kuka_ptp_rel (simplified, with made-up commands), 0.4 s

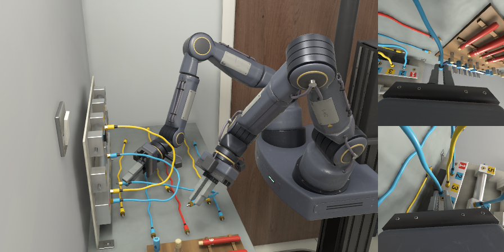R joints -4 63 2 96 -39 -42 68, 632 27 75, 71 64 -30, 0 42 91, 11. L joints 12 33 29 134 -115 61 132, 453 214 115, 64 31 -71, -44 90 0, 10. Torso joints 504. Base. Camera 617 1055 727, -15 -89 -42, -99 17 0

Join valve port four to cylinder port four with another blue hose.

R: PTP_REL {A1 0.48, A2 1.18, A3 0.55, A4 -4.56, A5 -1.46, A6 2.45, A7 1.67}
R: GRIP(0.4)
L: GRIP(0.0)
